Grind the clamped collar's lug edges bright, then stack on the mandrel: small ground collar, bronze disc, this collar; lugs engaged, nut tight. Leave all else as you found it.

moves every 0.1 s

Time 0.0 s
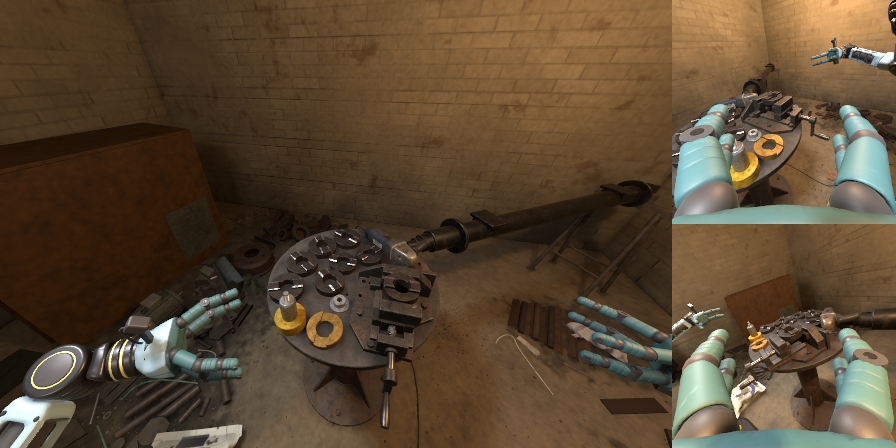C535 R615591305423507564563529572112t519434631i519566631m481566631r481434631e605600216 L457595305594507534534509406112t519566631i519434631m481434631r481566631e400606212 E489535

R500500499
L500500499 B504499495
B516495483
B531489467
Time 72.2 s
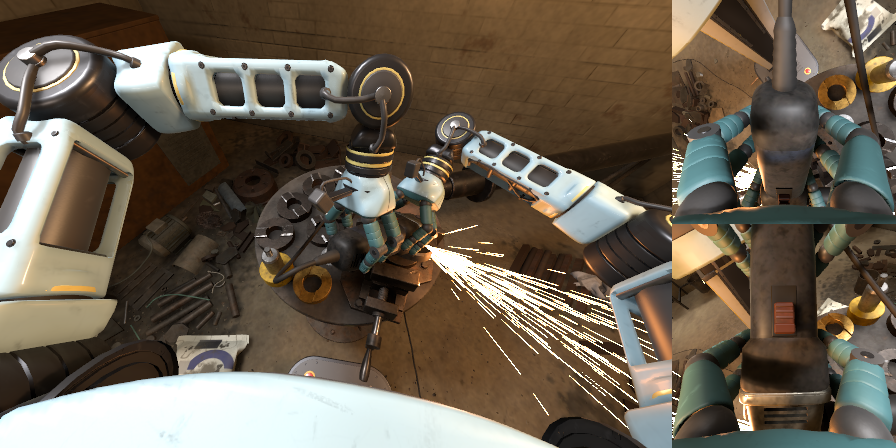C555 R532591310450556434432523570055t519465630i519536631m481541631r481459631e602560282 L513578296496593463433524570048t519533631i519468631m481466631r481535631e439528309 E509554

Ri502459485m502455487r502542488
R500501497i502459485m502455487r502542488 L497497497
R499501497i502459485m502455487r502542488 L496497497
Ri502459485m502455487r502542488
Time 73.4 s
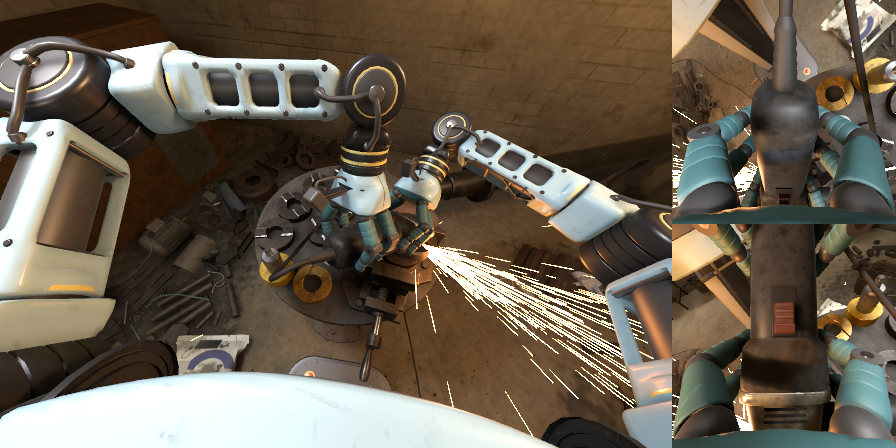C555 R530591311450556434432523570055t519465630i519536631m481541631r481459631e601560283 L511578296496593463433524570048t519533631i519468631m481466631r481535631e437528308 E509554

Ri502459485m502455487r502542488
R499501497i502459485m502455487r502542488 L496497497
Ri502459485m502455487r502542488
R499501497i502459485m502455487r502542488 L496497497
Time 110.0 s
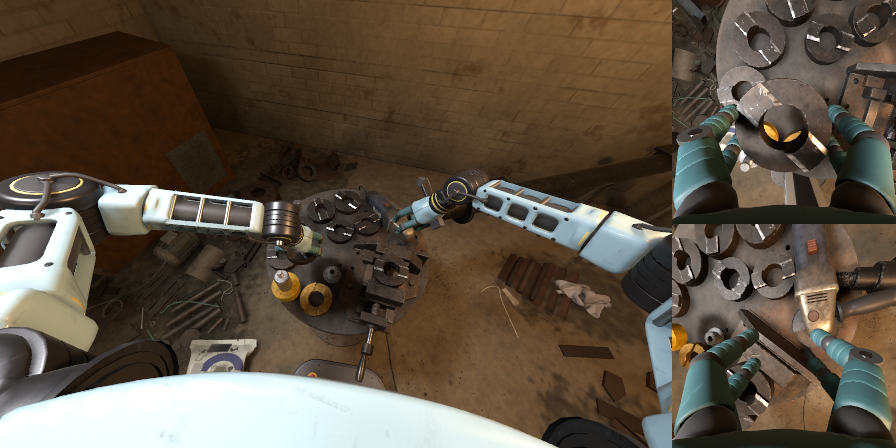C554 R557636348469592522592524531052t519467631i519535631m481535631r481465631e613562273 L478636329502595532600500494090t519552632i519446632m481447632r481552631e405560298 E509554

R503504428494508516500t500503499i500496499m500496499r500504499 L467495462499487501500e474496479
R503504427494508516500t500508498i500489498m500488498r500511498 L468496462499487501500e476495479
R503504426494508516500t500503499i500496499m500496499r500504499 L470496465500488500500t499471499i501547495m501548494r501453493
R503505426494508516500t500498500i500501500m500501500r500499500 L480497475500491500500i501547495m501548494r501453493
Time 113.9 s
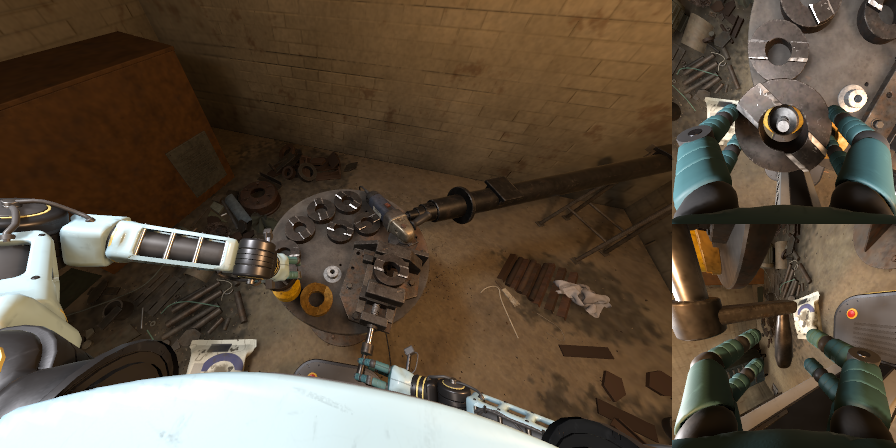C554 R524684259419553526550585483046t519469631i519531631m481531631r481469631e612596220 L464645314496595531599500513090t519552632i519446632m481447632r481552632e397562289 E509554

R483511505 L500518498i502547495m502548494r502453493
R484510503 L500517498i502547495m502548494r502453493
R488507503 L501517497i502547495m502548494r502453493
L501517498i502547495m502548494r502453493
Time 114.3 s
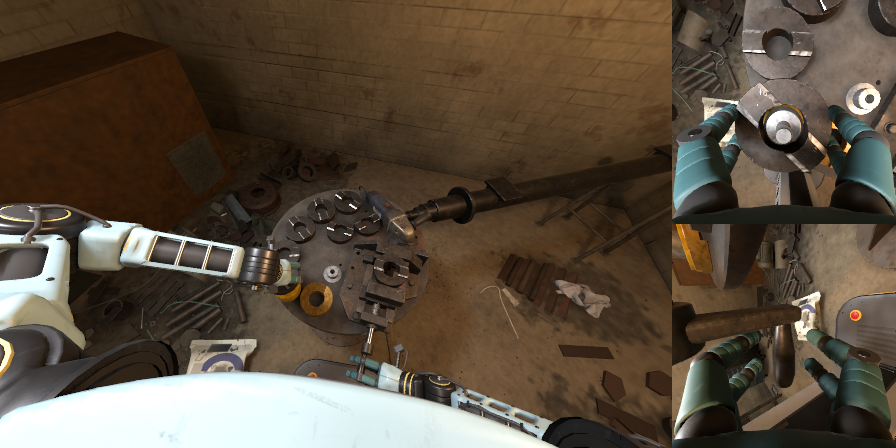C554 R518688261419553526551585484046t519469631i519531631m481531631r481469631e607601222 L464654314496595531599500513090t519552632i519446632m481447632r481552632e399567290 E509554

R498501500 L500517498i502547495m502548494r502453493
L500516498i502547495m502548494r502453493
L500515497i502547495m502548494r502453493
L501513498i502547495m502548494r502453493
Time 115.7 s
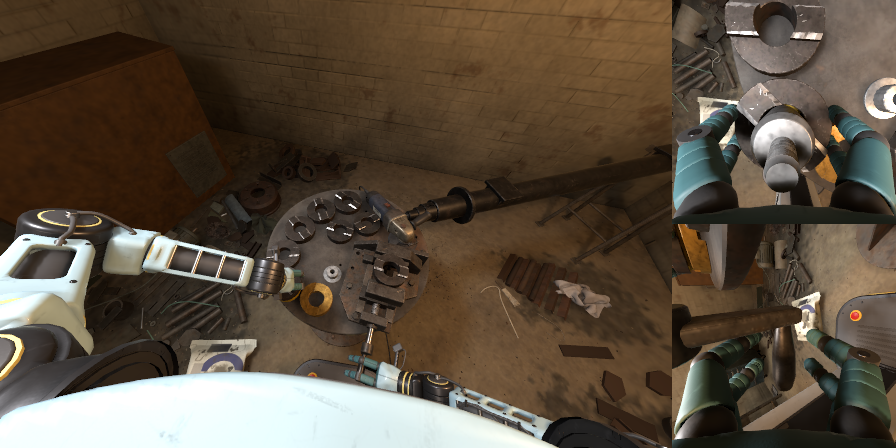C554 R518688261419553526551585484045t519470631i519531631m481531631r481470631e607601222 L464664315496595530599500513090t519552632i519446632m481447632r481552631e402571292 E509554

Rt500505500i500496500m500496500r500505500 Lt500502500i500498500m500498500r500502500
Rt500505500i500496500m500496500r500505500 Lt500504500i500497500m500496500r500504500
Rt500505500i500496500m500496500r500505500 Lt500506500i500495500m500495500r500507500
Rt500505500i500496500m500496500r500505500 Lt500507500i500494500m500495500r500507500
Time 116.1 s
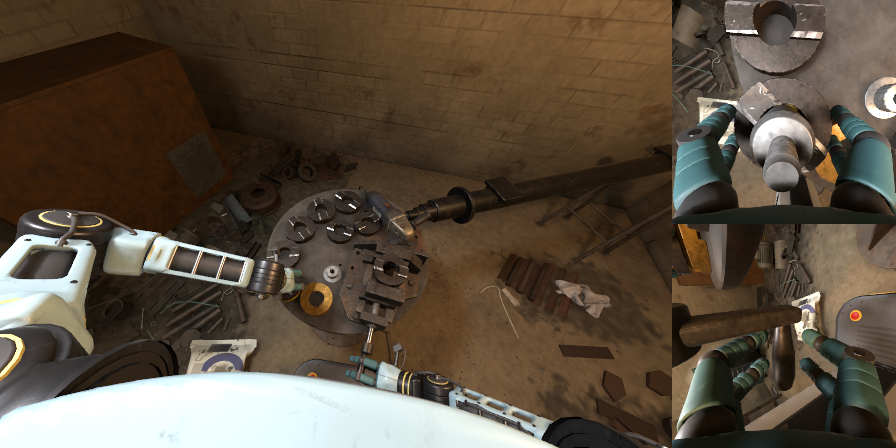C554 R518688261419553526551585484033t519477631i519526631m481526631r481476631e607602222 L464665315496595531599500513100t519558631i519441632m481442631r481557631e402571292 E509554

Rt500505500i500496500m500496500r500505500 Lt500504500m500497500
Rt500505500i500496500m500496500r500505500 Lt500501500i500500499r500502500
Rt500505500i500496500m500496500r500505500
Rt500505500i500496500m500496500r500505500
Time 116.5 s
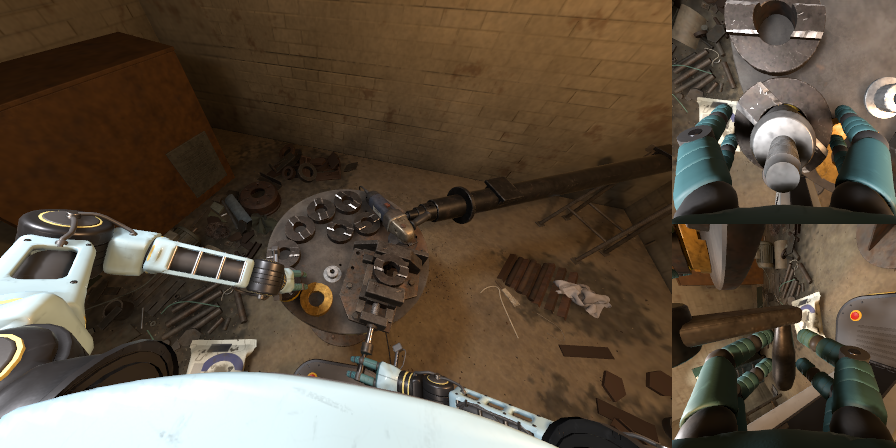C554 R518688261419553526551585484022t519483631i519521631m481521631r481481631e607602222 L464665315496595531599500513107t519561631i519438631m481439631r481561631e402571292 E509554

Rt500505500i500496500m500496500r500505500
Rt500505500i500496500m500496500r500505500
Rt500505500i500496500m500496500r500505500
Rt500505500i500496500m500496500r500505500
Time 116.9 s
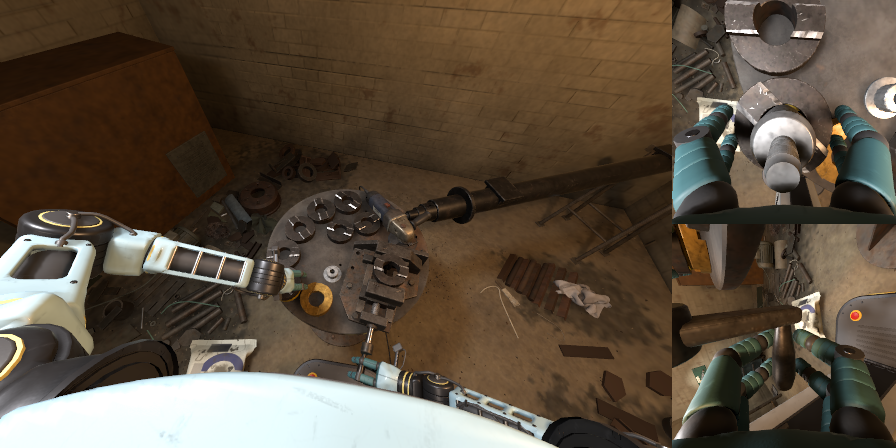C554 R518688261419553526551585484011t519489631i519517631m481517631r481487631e607602222 L464665315496595531599500513106t519561631i519439631m481439631r481561631e402571292 E509554

Rt500505500i500496500m500496500r500505500
Rt500505500i500496500m500496500r500505500
Ri500496501m500496501r500505500
Rt500499500i500496501m500496501r500505500
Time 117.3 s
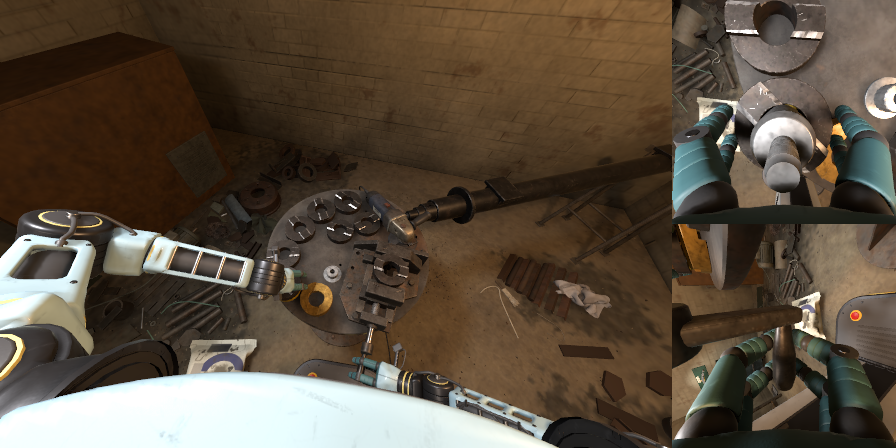C554 R518688261419553526551585484002t519494631i519512631m481512631r481493631e607602222 L464665315496595531599500513106t519561631i519439631m481439631r481561631e402571292 E509554

Ri500496500m500496500r500503500
Ri500494500m500494500r500501500
Ri500494500m500494500
Rt500510495i500486493m500486493r500516492 L500499500
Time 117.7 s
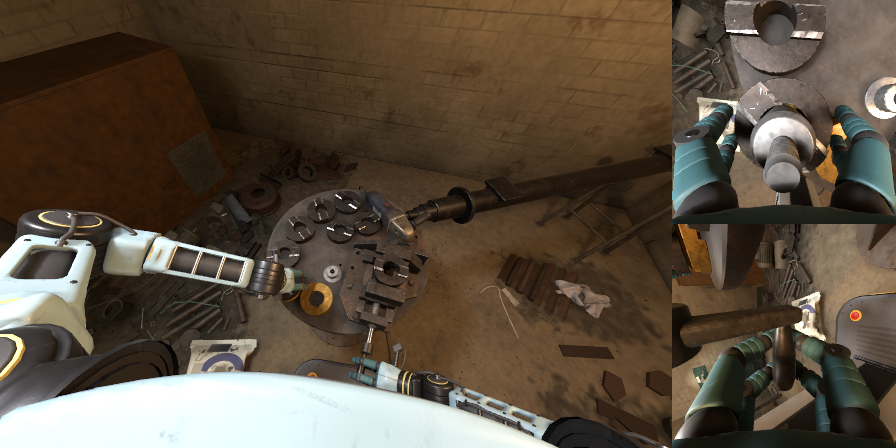C554 R518688261419553526551585483000t519492631i519507632m481508632r481493632e607602222 L464665315496595531599500513106t519561631i519439631m481439631r481561631e402571292 E509554

Rt500520489i500474482m500473482r500530480 L500494500
Rt500526483i500466472m500465471r500538469 L500485499
Rt500524485m500466473 L500472499
Ri500467474r500537471 L500459499
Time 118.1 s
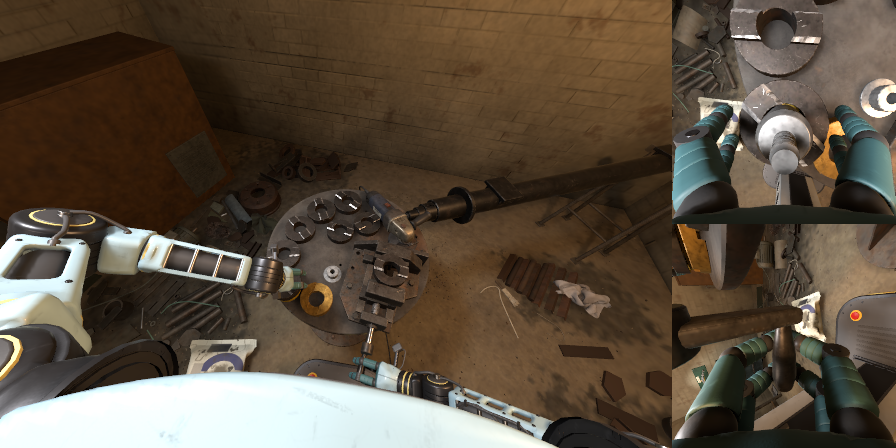C554 R518688261419553526551585483000t519495630i519505630m481505630r481496631e607602222 L464661314496595531599500513106t519561631i519439631m481439631r481561631e401569292 E509554

L501449499
L502445499500499500500
L510452496500496500500
L522466491500491500500e515494517
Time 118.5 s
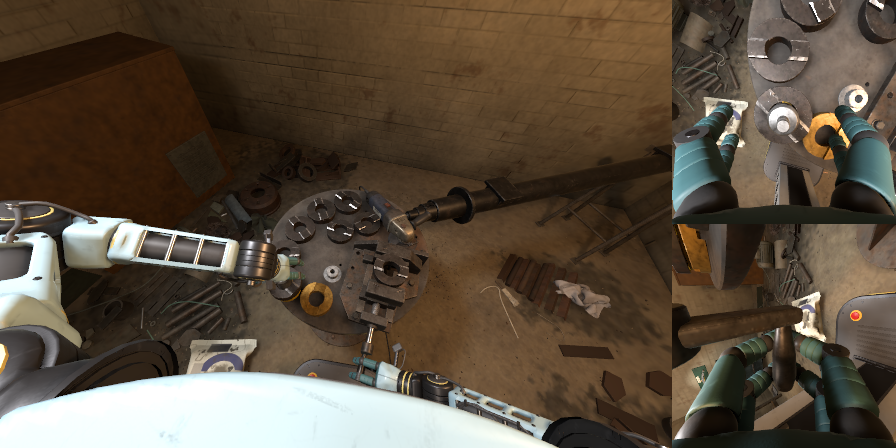C554 R518688261419553526551585484000t519495630i519505630m481505630r481496631e607602223 L465643314496595531599499514106t519561631i519439631m481439631r481561631e397563290 E509554

L535481485500486501500
L546493481500481501500
R503499498 L550500479500480501500
R506499497 L549506479500480500500
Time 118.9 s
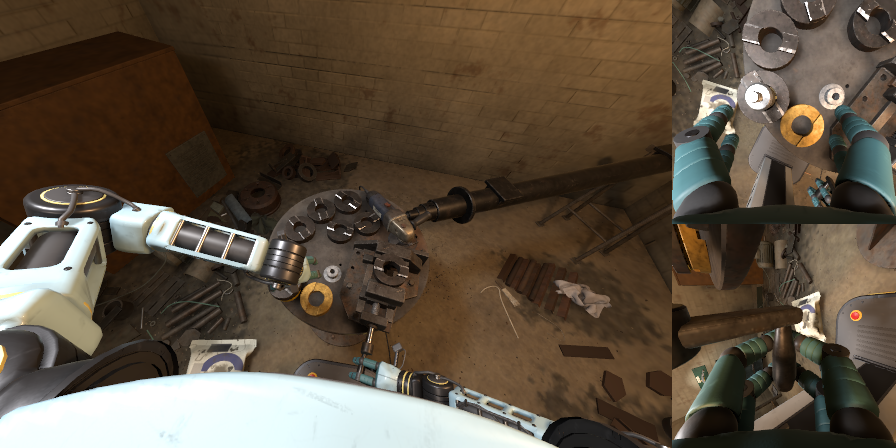C554 R518688261419553526551585483000t519495630i519505630m481505630r481496631e607601222 L478639309489595529594500533106t519561631i519439631m481439631r481561631e411567301 E509554

R511498496m500467474 L539514483500484500500
R516497494 L524525488500490500500
R521495492r500537470 L512527493
R523493492 L505518496
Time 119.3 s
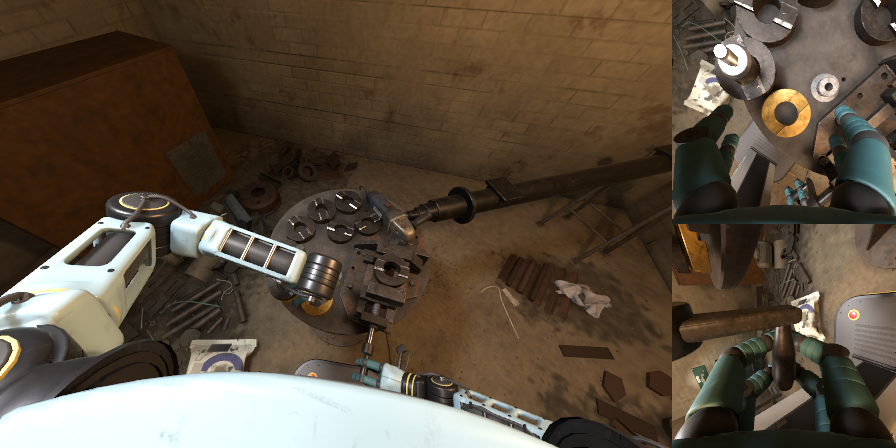C554 R521687260420554526551584483000t519495630i519505630m481505630r481496631e609600221 L489646304484595527588501547106t519561631i519439631m481439631r481561631e425575304 E509554

R523491492
R521489492 L501501499
R518488493
R515487494t499523486
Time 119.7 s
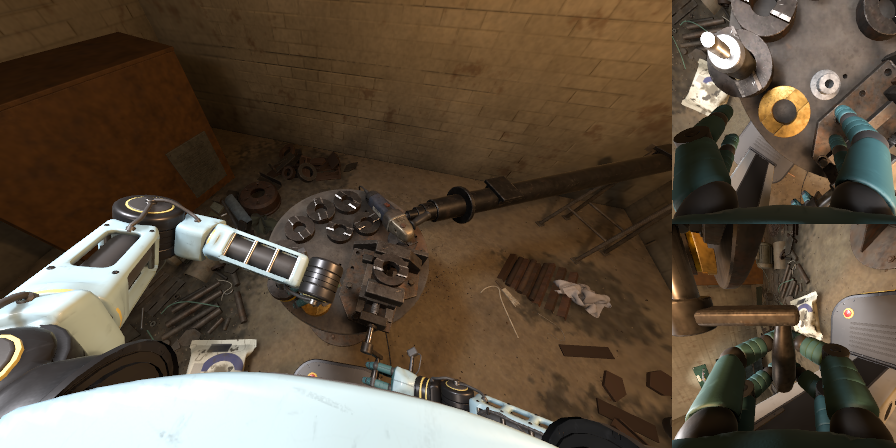C554 R527684258420554526551584483000t519495630i519505630m481505630r481496631e613596219 L489648305485595528588501547106t519561631i519439631m481439631r481561631e425576304 E509554

R514486495
R513485495
R511486496
hold
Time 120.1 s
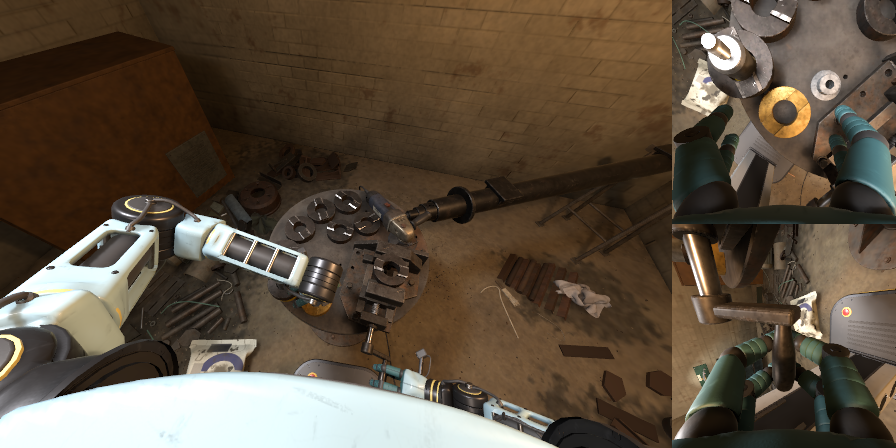C554 R532680257420554526551584483000t518495630i519505630m481505630r481496631e617591217 L489648305485595528588501547106t519561631i519439631m481439631r481561631e425576304 E509554

hold
L500499499500499500500
hold
hold
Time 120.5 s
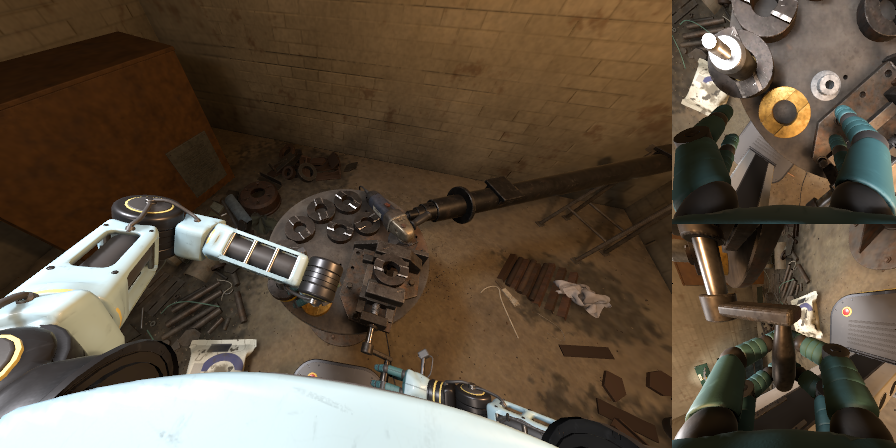C554 R532679256420553526551584483000t518495630i519505630m481505630r481496631e617590217 L489648305485595527588501547106t519561631i519439631m481439631r481561631e425576304 E509554

hold
Rt500512493i500482489m500482489r500521487 L500515499
Rt500501500i500501500m500501500r500501500 L500531500
Rt500498500i500502500m500502500r500498500 L500543500500500499500
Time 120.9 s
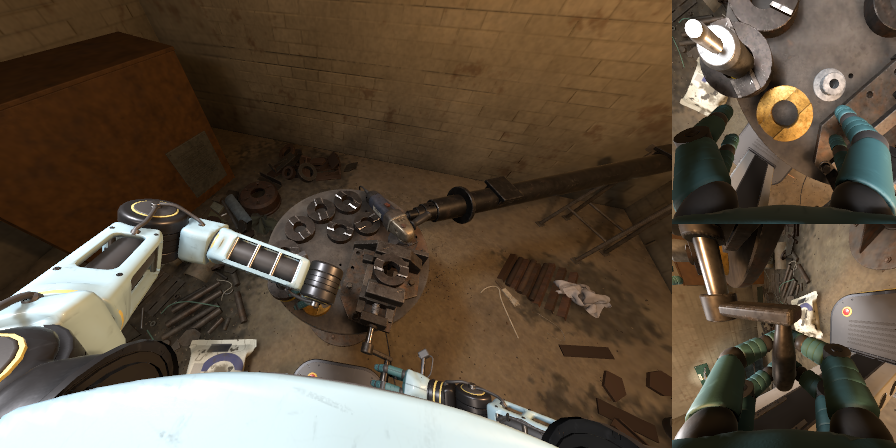C554 R532679256419553526551585483000t519494630i519507630m481507631r481494632e617590217 L489654305484595527588501548106t519561631i519439631m481439631r481561631e426578303 E509554

Rt500496500i500503500m500503500r500496500 L500544500
Rt500489500i500509500m500509500r500487499 L499542500
Rt500476500i500521500m500521500r500473498 L499538499e508512495
Rt500468500i500532500m500531500r500466499 L499530499
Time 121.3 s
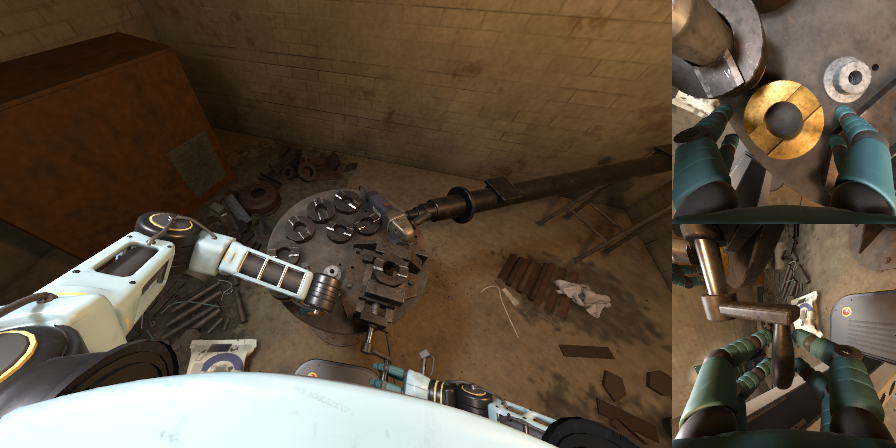C554 R532679257419553526551585484028t519476631i519520631m481521631r481477631e617590217 L489669305485595527588500548106t519561631i519439631m481439631r481561631e428584301 E509554

Rt500464500i500538500m500537500r500464499 L499522500
R501498499t500468500i500536500m500536500r500467500 L499513499
R505496498 L499506499
R512492495
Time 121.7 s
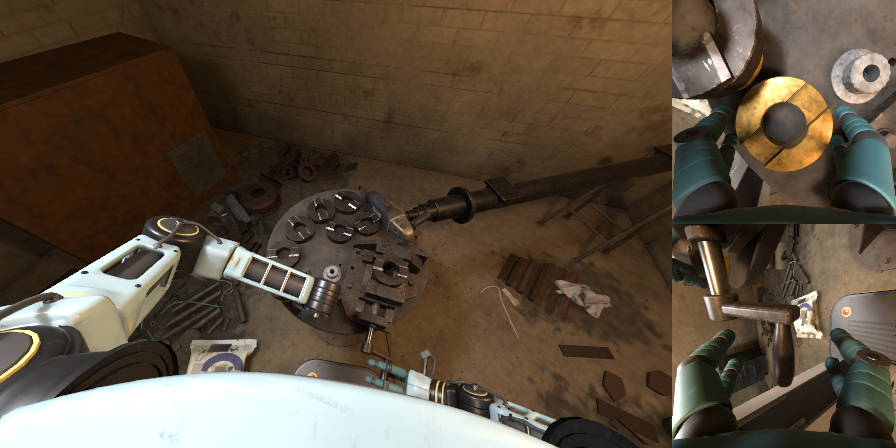C554 R533678256419553526551585484103t519440631i519558632m481559632r481441631e618589217 L489673305485595527588500547106t519561631i519439631m481439631r481561631e430586300 E509554

R518487494
R523483495500500499500
R524478500500500498500
R522475511500501495500
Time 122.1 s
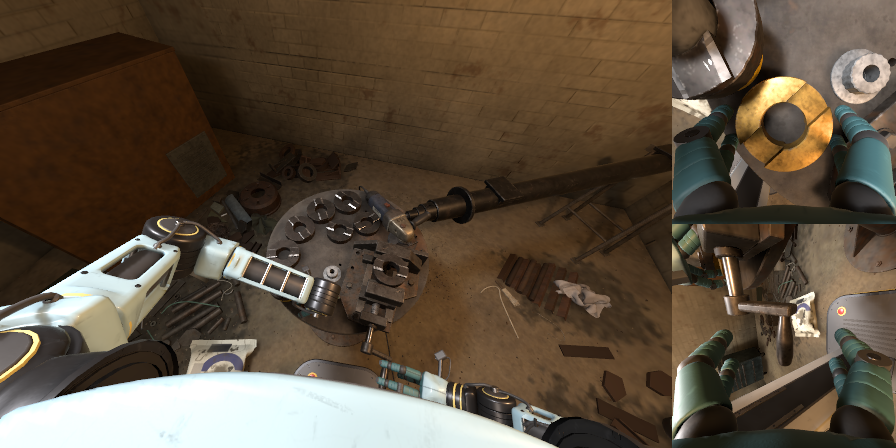C554 R541672256421555526552584483107t519439631i519561631m481561631r481438631e622582216 L488673305485595527588500547106t519561631i519439631m481439631r481561631e429586300 E509554

R519473522500501493500
R516472530500501491500
R514472534500501490500
R513473534500502490500
